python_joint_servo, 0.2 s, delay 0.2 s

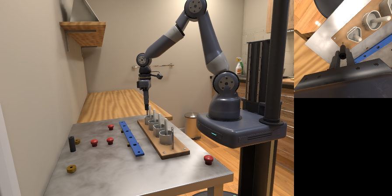R joints 31 26 98 0 55 -7, 396 -206 126, 0 0 -100, 41 91 0, 20. Torso joints 529. Base. Camera 644 725 342, -26 -95 -20, -96 27 -6
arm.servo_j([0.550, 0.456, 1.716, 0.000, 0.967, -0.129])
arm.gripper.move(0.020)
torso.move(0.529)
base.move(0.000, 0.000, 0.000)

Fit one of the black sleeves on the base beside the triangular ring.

arm.servo_j([0.550, 0.502, 1.740, 0.001, 0.895, -0.130])
arm.gripper.move(0.000)
